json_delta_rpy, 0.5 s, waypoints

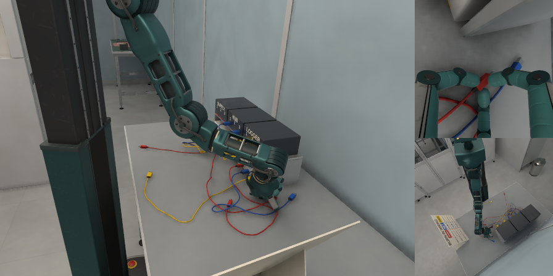R 510 27 8, 44 39 -81, 88 -37 30, 16, tips 0 -16 136, 14 8 137, -15 9 137. Base. Camera 328 -772 596, -6 90 -42, 100 8 3

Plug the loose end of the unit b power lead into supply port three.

{"arm": {"position": {"x": -0.2, "y": 1.2, "z": -1.7}, "rotation": {"roll": 0.3, "pitch": 0.1, "yaw": 0.0}, "grip": 0.00, "thumb": {"thumb_x": 0.0, "thumb_y": 4.8, "thumb_z": -1.5}, "index": {"index_x": -8.0, "index_y": -4.9, "index_z": -2.9}, "middle": {"middle_x": 5.7, "middle_y": -3.4, "middle_z": -2.8}}}
